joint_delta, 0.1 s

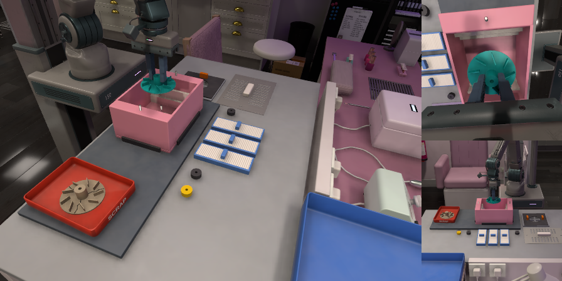R joints 17 10 -6 113 1 57 -114, 444 -162 1033, -1 0 -100, -100 0 1, 23. Torso joints 498. Base. Camera 803 -760 1399, -24 72 -65, 94 35 5

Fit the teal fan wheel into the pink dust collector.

R499526504532505442501477 B500500500
